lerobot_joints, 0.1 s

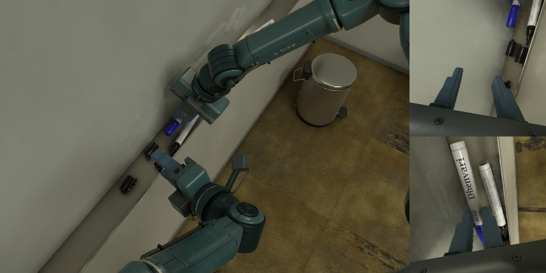R joints -62 139 33 96 -81 31 -45, 560 -265 47, 39 14 -91, -92 1 -39, 14. L joints 98 -6 -121 102 -161 81 37, 498 -116 112, 91 -23 -33, -34 -1 -94, 42. Torso joints 334. Camera 257 148 765, 27 -47 -84, -84 -54 3
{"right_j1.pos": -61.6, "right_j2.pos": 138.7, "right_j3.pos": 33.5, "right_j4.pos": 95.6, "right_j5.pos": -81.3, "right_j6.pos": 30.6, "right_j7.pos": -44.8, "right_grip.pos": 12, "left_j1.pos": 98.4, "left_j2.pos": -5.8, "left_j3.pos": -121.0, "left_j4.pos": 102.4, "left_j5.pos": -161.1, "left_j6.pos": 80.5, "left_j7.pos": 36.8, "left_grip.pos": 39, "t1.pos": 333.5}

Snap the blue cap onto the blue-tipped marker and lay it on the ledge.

{"right_j1.pos": -62.3, "right_j2.pos": 139.2, "right_j3.pos": 33.5, "right_j4.pos": 94.9, "right_j5.pos": -81.3, "right_j6.pos": 30.2, "right_j7.pos": -44.8, "right_grip.pos": 7, "left_j1.pos": 98.4, "left_j2.pos": -5.8, "left_j3.pos": -121.1, "left_j4.pos": 102.4, "left_j5.pos": -161.2, "left_j6.pos": 80.5, "left_j7.pos": 36.8, "left_grip.pos": 39, "t1.pos": 333.5}
